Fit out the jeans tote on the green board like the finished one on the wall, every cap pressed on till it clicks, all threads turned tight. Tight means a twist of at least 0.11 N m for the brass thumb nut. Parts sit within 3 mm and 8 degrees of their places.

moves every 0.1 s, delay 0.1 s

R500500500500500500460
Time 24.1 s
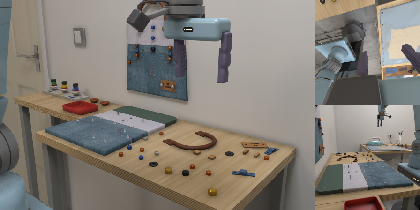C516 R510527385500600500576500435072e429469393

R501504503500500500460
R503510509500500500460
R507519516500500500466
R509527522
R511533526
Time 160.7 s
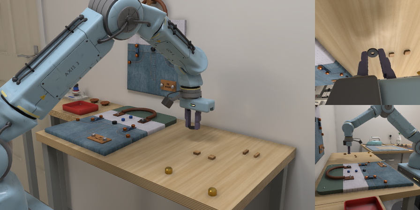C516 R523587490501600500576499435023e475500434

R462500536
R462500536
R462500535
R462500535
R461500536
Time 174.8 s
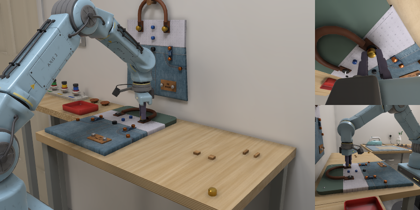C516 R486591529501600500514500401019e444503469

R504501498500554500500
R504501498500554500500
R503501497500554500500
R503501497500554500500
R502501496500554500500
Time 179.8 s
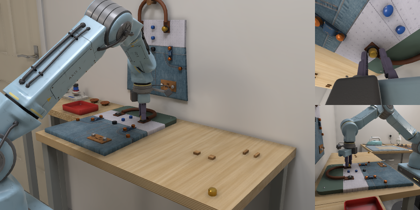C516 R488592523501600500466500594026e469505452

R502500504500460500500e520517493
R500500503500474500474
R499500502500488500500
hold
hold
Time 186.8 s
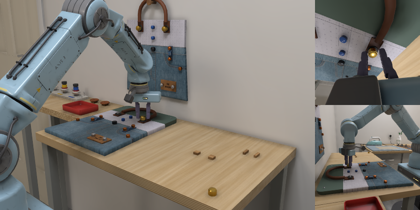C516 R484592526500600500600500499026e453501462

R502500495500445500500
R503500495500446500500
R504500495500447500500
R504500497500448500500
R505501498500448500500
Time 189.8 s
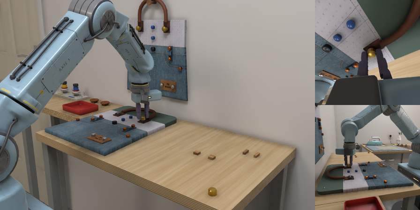C516 R484592526500600500595500532019e458502458

R500501505500555500500
R501501504499554500500
R502501504499555500500
R503501504500555500500
R504501503500554500500
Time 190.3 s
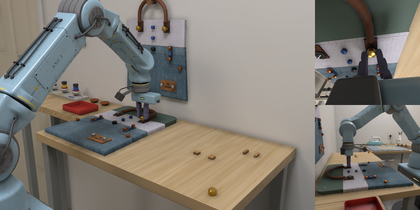C516 R485592528500600500575500434019e450502464

R504501502500554500500
R505501501500555500500
R505501500500555500500
R505501499500553500500
R505501498500553500500
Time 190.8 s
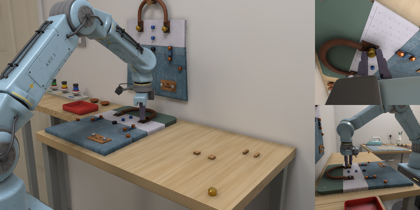C516 R487592529501600500482500402019e443503470

R504501498500554500500
R504501497500554500500
R503501496500554500500e490503507
R502501496500554500500
R502501495500555500500
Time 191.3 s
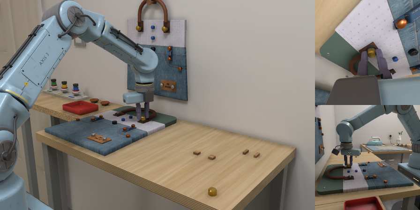C516 R489592527501600500406501465019e436505475

R501501495500555500500
R500501495500553500500
R499500496500546500500
R499500497500538500500
R499500498500523500500
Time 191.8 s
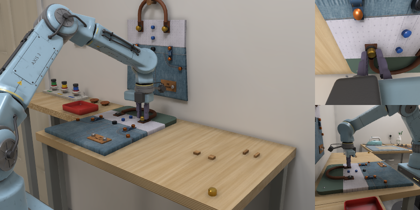C516 R488592525501600500418500557019e428508480

hold
hold
R501500500500500500510
R501500500500500500507
R500500500
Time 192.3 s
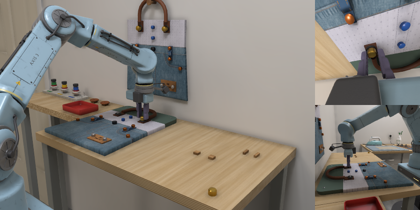C516 R488592525501600500426500568027e426509481

hold
R499500500500499500500
R501500500499488500500
R503500500499475500500
R504500502500462500500
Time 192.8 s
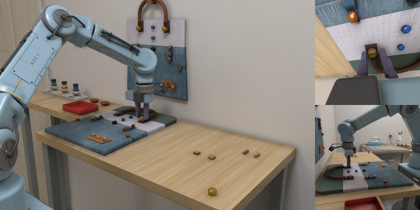C516 R489592525501600499418501558026e427509481

R503500505500451500500
R501500506500446500500
R500500506500446501500
R498500505500446501500
R497501505500447500500
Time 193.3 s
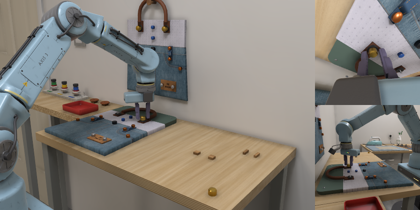C516 R489592527501600500405500467026e435506476

R496500505500446500500
R496499504500446500500
R495500502500446500500
R494500501500446500500
R494500501500446500500
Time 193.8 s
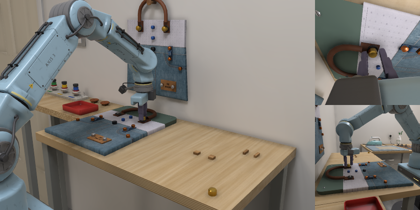C516 R487592529501600500480500402026e442504471

R495500499500446500500
R495500498500445500500
R495500497500446500500
R495500496500447500500
R496500495500446500500
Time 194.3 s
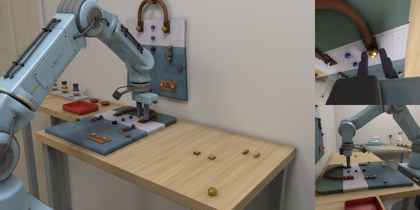C516 R484592529501600500574500433026e449502466

R498500494500445500500
R499500494500445500500
R500500495500446500500
R502500495500446500500
R503500495500445500500
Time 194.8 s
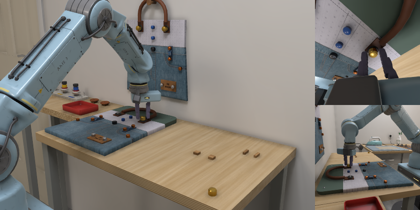C516 R484592526501600500595500531026e456501460

R503500495500447500500
R504501496500446500500
R505501497500447500500
R506500498500448500500
R506499500500449500500
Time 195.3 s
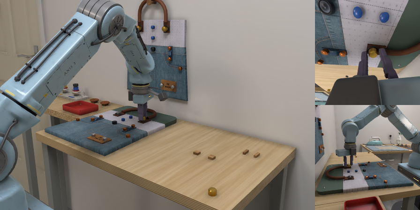C516 R486592523501600500524500597026e464503455

R505500500500448501500e520512491
R504501502500447501500e530520487
R505500503500453500500e531523487
R503500504500460500500e520517493
R500500503500473500474e508508499
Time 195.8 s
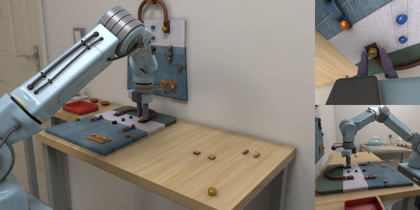C516 R489592524501600500436500577026e476511449

R499500502500488500500
hold
hold
hold
hold
